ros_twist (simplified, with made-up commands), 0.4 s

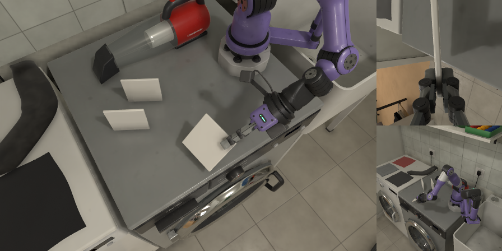R 327 -4 91, 42 -63 -65, -61 34 -72, 5. Camera 573 -28 615, -45 -12 -88, -22 98 -2

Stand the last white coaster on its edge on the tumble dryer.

twist: {linear: {x: 0.033, y: -0.121, z: 0.027}, angular: {x: 0.14, y: 0.66, z: 0.74}}
gripper: {position: 0.000}
